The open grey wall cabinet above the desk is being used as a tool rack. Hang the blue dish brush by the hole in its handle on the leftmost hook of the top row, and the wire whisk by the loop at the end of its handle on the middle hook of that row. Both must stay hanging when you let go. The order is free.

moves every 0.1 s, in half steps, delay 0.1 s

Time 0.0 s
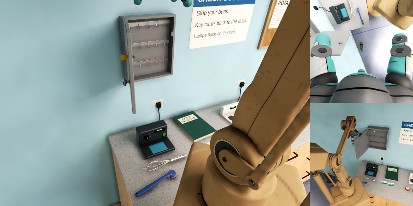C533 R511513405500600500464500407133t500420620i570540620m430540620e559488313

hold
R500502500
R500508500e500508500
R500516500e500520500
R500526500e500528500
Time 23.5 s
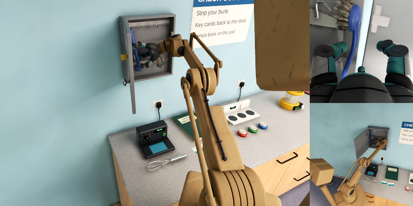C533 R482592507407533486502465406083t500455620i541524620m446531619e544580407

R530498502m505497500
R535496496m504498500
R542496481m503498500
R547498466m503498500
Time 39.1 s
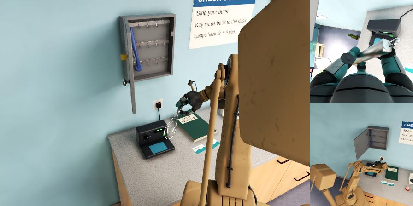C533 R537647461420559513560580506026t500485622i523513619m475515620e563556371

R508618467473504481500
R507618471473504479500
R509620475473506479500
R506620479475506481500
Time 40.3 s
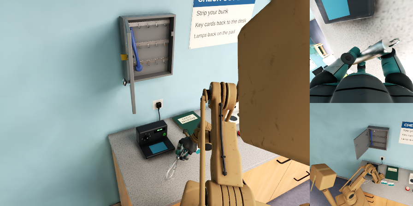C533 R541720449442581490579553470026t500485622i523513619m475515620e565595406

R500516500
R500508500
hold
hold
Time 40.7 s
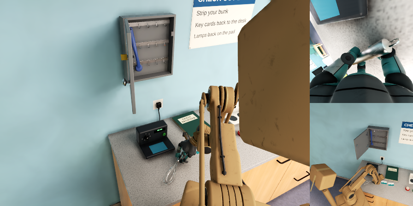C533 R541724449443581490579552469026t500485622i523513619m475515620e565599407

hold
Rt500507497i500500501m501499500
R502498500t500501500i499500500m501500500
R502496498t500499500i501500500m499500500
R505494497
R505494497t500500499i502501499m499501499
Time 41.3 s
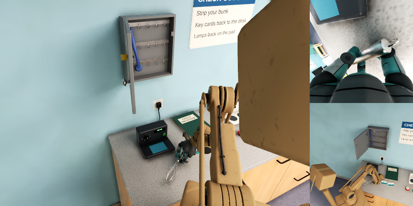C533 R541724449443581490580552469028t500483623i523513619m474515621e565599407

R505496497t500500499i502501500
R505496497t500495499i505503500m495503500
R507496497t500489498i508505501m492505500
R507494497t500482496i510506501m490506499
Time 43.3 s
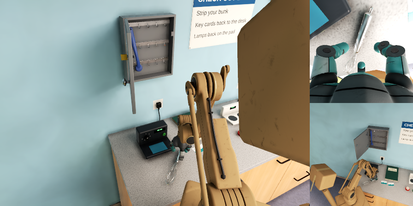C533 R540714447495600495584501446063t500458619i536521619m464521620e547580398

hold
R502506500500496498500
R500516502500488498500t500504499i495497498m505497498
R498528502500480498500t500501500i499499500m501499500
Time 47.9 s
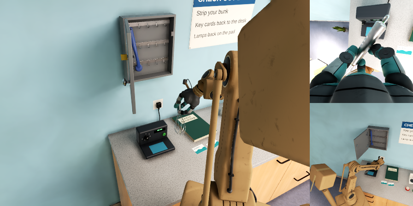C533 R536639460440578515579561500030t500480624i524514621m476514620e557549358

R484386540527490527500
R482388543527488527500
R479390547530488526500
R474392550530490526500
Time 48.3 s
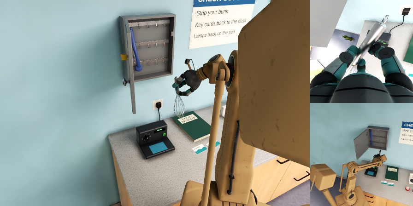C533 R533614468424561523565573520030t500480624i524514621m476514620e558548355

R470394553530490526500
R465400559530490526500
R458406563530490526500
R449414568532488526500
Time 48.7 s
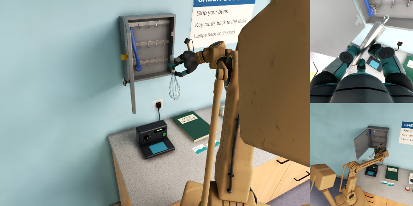C533 R526591480413542528550576541030t500480624i524514621m476514620e558550359

R442422571532488526500
R434434573528488524500
R427446574525488521500
R426462568519490518500
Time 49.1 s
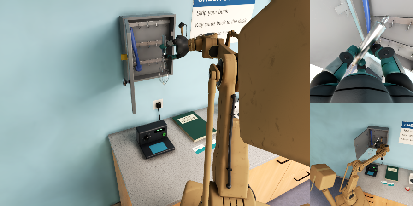C533 R514574495406520526532572562030t500480624i524514621m476514620e557556372

R434476559514492515500
R452486542508494510500
R469492527505496505500
R486496512502498502500
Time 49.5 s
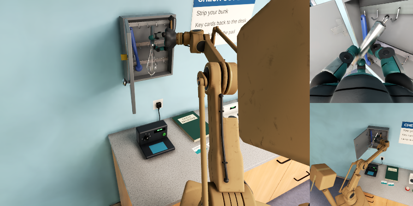C533 R501568507403509521521567571030t500480624i524514621m476514620e553568387

hold
hold
R498500502
R497504506
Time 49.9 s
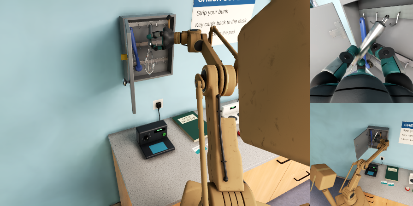C533 R499568509402508520520567572030t500480624i524514621m476514620e552570389

R495508507
R494508509
R494508509502498502500
R494508509
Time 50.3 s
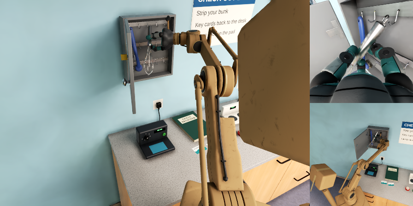C533 R498569511402508520520567572030t500480624i524514621m476514620e552572391

R496508509
R497508508
R497506506
R497506508
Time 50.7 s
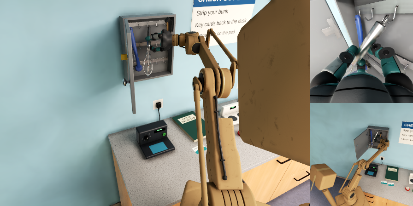C533 R497571513402507519519567572030t500480624i524514621m476514620e552575394

R497506508500500498500
R499506508505502497500
R502504509509502494500
R504504509514502490500
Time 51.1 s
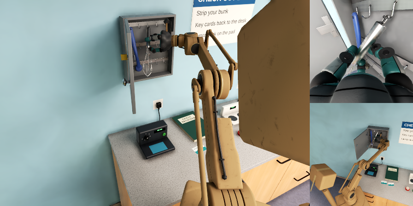C533 R496573515402508520520565573030t500480624i524514621m476514620e551577395

R506504511516504489500
R506504511516504489500
R504504509516504489500
R506504509517504487500
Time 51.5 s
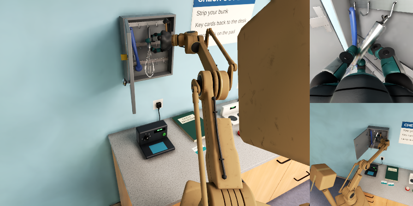C533 R497574517404513523526555579030t500480624i524514621m476514620e551578396

R506504511517504487500
R506504511516504489500
R504504511516504489500
R504504511516504489500
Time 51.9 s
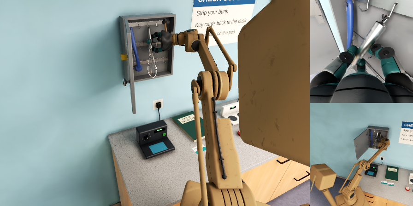C533 R498575520406519527533542585030t500479624i524514621m476514620e551579397

R504502509512504490500
R503502505509502494500
R502502502
hold
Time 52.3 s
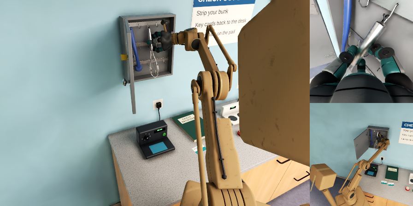C533 R499576522408523532537530588030t500479624i524514621m476514620e551579397

R500500500
hold
Rt500515493i499500499m501499500
Rt500505498m501500500
Rt500499500i499500500m500500499
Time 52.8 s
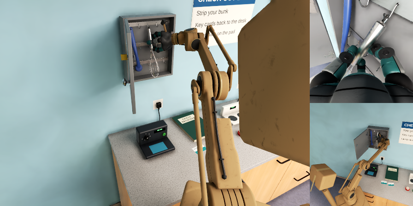C533 R499576522408522532538530588031t500479624i524514621m475514620e551579397

Ri499500500m500500499
Rt500500499i501500500m499501499
Rm499501500
Rt500499499i503502500m497502500
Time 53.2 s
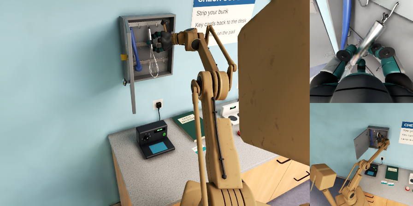C533 R499576522408523532538530588034t500476625i525514621m475515620e551579397

Rt500496497i506504499m494504500
Rt500491495i509505499m490506500
Rt500487495i509505499m488507500
Rt500488497i509505500m490506500
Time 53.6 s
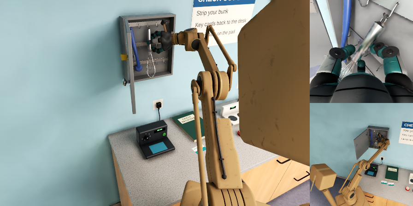C533 R499576522408523532538530588046t500471621i530517620m468518620e551579397

Rt500493499i506503500m494503500
Rt500498500i503501500m498501500
R507498497i499500500m501500500
R515496495m502499500
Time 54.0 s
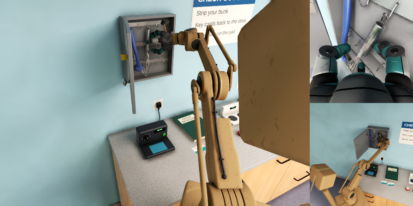C533 R499576522408523532538530588062t500463619i536521620m461522620e551579397

R526492491i498499500m503498500
R535490484i497499500
R544488473i497498500m503498500
R551488465
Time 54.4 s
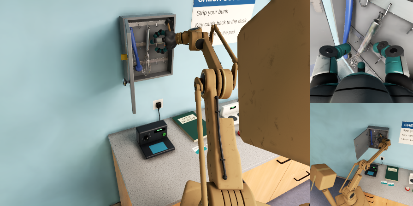C533 R505575519408523532538530588058t500463619i534520620m464521620e553576394

R559488454m503498500
R565488445m503498500
R564488443
R557488445
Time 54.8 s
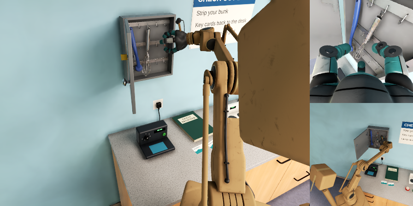C533 R519572508408522532538530588055t500463619i532519620m467519620e558565384

R544490459
R529494475
R514498488
hold
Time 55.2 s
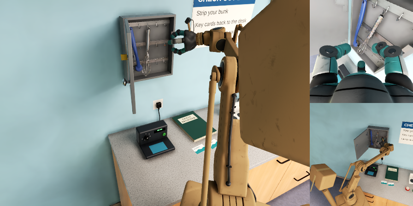C533 R527571501408522532538530588054t500463619i532519620m468519620e561559376

hold
hold
hold
hold
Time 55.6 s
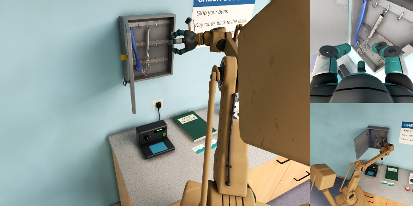C533 R527571501408523532538530588054t500463619i532519620m468519620e561559375

hold
hold
hold
hold
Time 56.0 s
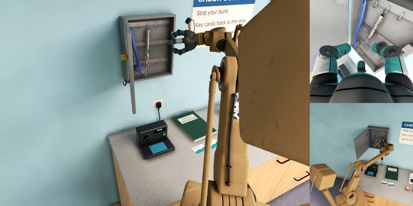C533 R527571501408523532538530588054t500463619i532519620m468519620e561559375

done
